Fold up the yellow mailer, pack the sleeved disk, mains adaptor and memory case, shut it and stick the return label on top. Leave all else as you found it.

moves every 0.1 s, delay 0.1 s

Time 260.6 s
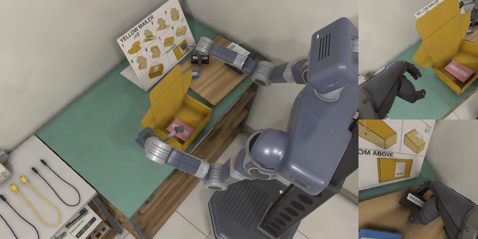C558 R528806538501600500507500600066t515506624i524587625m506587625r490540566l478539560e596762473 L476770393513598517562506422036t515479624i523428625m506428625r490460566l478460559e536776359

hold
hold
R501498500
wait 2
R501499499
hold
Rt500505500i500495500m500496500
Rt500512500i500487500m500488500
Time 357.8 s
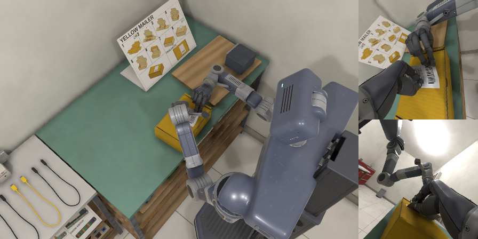C558 R521788441461552424477414454000t515540624i525552626m506553624r490543556l478542551e601789444 L505792435500600500495500400000t515454622i521450625m508450625r488449622l473447609e521790354

Rt500496500i500504500m500504500
Rt500492500i500514501m500508501r500499502l500499501
Rt500489500i500512500m500508501r501496504l501497503 Lt506468480i498521489m497510495
Rt500489499i499508499m500506501r500499505l501498505 Lt504475485i499516492m496507496
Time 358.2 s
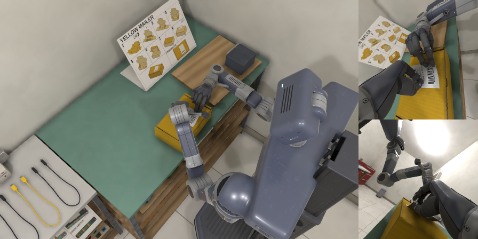C558 R521788441461552424477414454012t515533624i525561627m506560624r490542557l478541551e601789444 L505792435500600500495500400000t515454622i521450625m508450625r488449622l473447609e521790354

Rt500492500i499502499r500499503 Lt503484491i500511495m497505498
Rt500495500r500501505l500500502 Lt503493496i502506498m500502500
R500499500t500498500i500499500l500501503 Lt503501499i502502500m501500501
R501499500t501500500 Lt501505501i499498501m500498501
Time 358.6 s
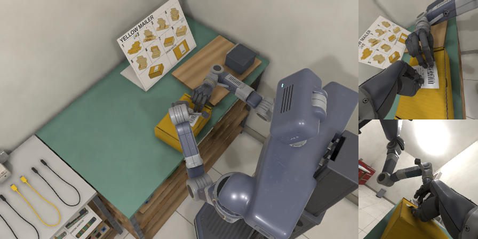C558 R521788441461552424477414454026t515524624i524565626m506564625r490541563l478539556e601789444 L506792435500600500495500400000t514454621i523451625m503450625r488449622l473447609e521790354

Rt500502500r500500502l500500502
R501499500t500503500l500500501
R503498503r500499501 Lm500499501
R506498507t501503500r500499501l501500501e503496506
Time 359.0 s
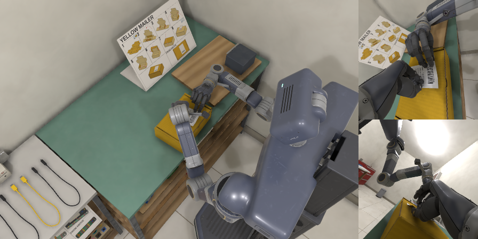C558 R522787442461551424477414454024t514525624i524564625m506564625r490541565l478540558e601789445 L506792435500600500495500400000t513458622i522450626m503450625r488449622l473447609e521790354

R508497510t502503500
R510497513t503503500
R511496513500502499500t503503500 Li500499500m500499501
R512493512502504498500l500499500
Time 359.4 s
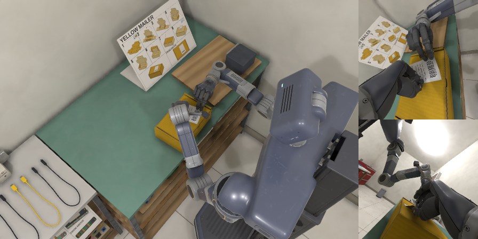C558 R525787446460551424476414454022t514528624i524564625m506564625r490540566l479540559e602787447 L506792435500600500495500400000t513459622i522450626m503450625r488449622l473447609e521790353

R513489510504508496500 L495502501500496500500t501499500
R513485507506513495500 L487501506500491500500
R513482505508516494500 L480500509500487500500m500499501
R513480505509517493500 L478500511500485500500
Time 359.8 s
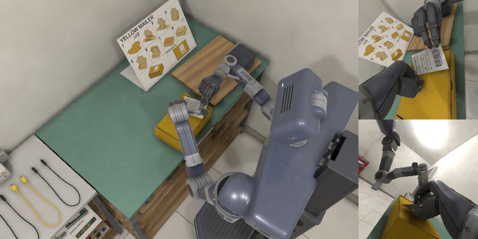C558 R530782451453559435464419453020t516529624i524564625m506564625r490540566l479539559e608789444 L502792437500600500504500400000t513460622i522452625m504452624r488449622l473447609e521789354

R514479505508517492500e518504488 L487501506500486500500
R515480505508517492500 L504501497500489500500
R518482505508516492500t499500500 L516502490500492500500
R521484505507515491500t499499500 L520502488500493500500
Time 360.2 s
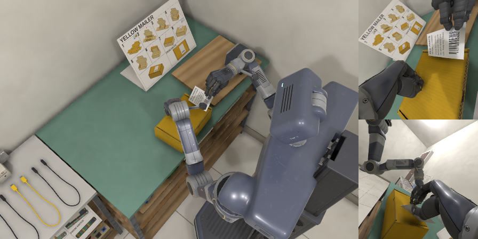C558 R536774455447573456443431455020t516529624i524564625m506564625r490540566l479539559e615791439 L500792439500600500522500402000t513460622i522452625m504451625r488449622l473447609e521788356

R523486506507514489500 L520502488500493500500
R525488506506512488500 L521502488500493500500
R526490507506512488500 L521502488499493500500
R527490507506512488500 L520502488499493500500
